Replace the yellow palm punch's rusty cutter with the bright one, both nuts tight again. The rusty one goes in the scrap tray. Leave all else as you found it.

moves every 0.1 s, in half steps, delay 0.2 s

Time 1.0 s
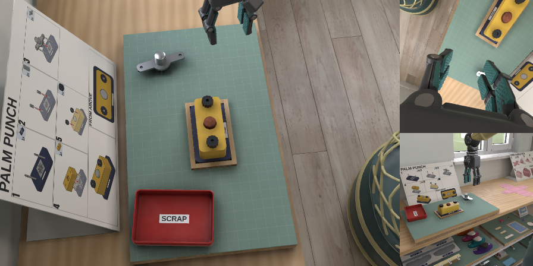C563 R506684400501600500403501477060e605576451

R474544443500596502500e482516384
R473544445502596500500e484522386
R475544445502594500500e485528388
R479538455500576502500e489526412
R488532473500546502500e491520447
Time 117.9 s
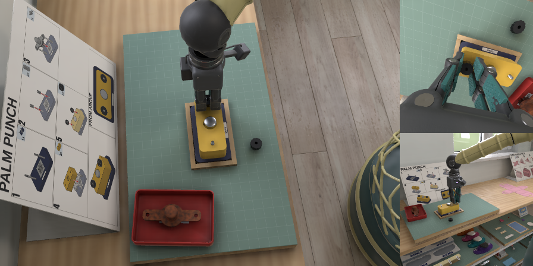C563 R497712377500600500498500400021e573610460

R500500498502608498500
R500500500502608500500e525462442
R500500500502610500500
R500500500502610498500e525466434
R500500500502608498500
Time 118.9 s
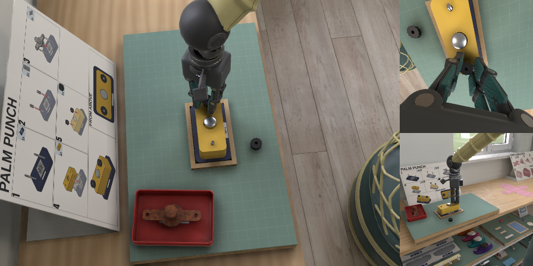C563 R497712377500600499415501552021e586590427

R500500500502536500500
hold
hold
R500500500502498500510
R500500500500500500507
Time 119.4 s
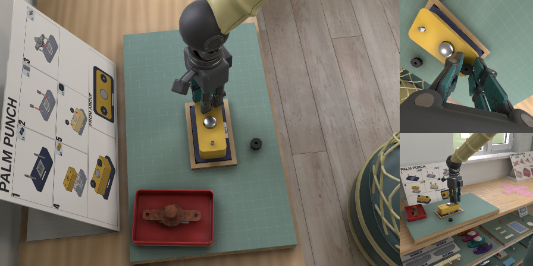C563 R497712377500600500448500585021e590588415

hold
hold
hold
hold
hold
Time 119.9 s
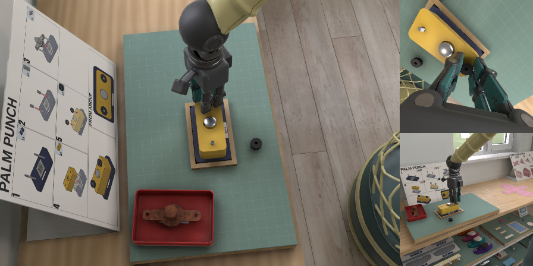C563 R497712377500600500448500585026e590588415

R500500498500470500500
R500500498500424502500
R500500502500398502500e478512573
R502500502500392500500
R500500500498392500500e473524578
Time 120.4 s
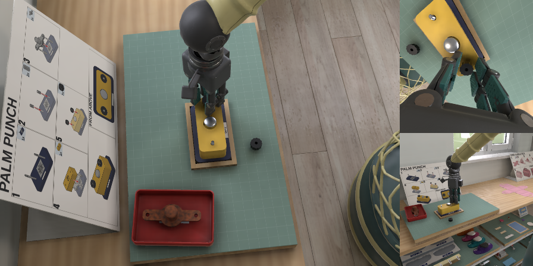C563 R497712377500600500420500560028e588589420

R500500498498392500500
R500500500500390500500e472532572
R500500500500390500500
R500500500500392500500e474538564
R500500500500392500500
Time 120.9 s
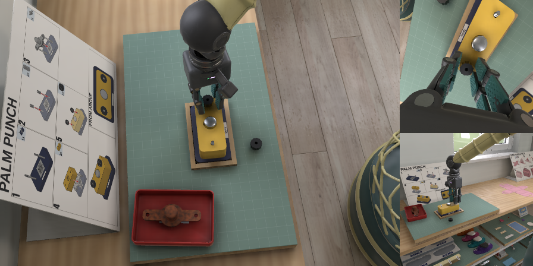C563 R497712377500600500412500452028e579597444

R500500500498390500500e477542556
R500500498498390500500
R500500500500392500500e477544548
R500500498500392500500
R500502500500390500500e481544541
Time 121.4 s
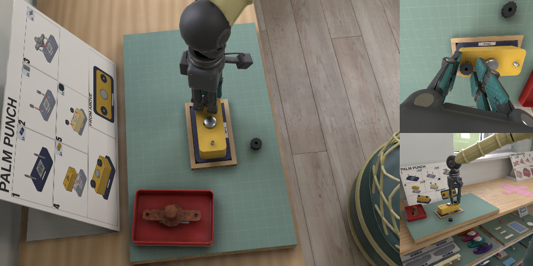C563 R497712377500600500487500401028e575606456

R500500500500390500500
R500500500498390500500e483544533
R500500498498390500500
R500502500500392500500e486542528
R500500498500396502500
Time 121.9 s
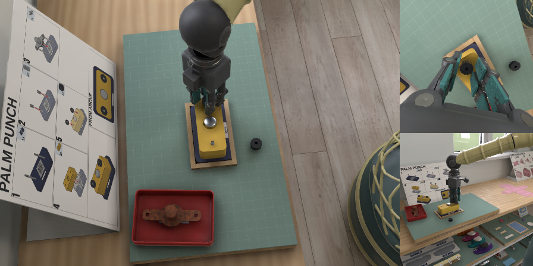C563 R497712377500600500580499440028e569618467

R502500498500396500500e487536520
R502500500500396500500
R500500500500396500500e489536520
R500500500500396500500
R500500500500396500500e491534514
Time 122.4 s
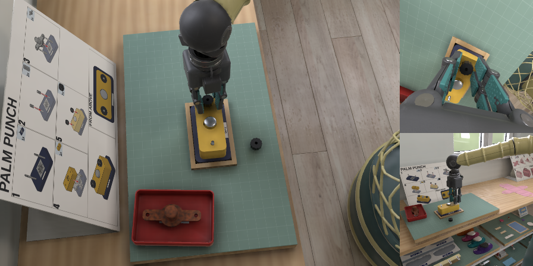C563 R497712377500600500594500535028e566628473

R500500500500396500500
R500500498498408500500e492528510
R500500498498448500500
hold
hold
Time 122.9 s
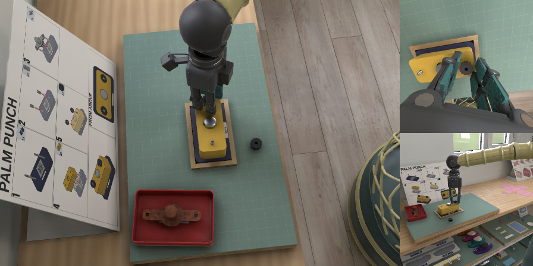C563 R497712377500600499530500595028e563637477

R500498498500502500490
hold
R500500500
hold
R500500500502512500500
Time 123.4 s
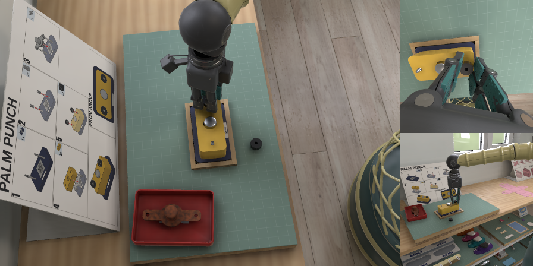C563 R497712377500600499528501596022e563637477

R500500500502552500500e503486495
R500500500500588500500
R500500500500602500500e509470488
R500500500502604500500
R500500500502604500500e510468484
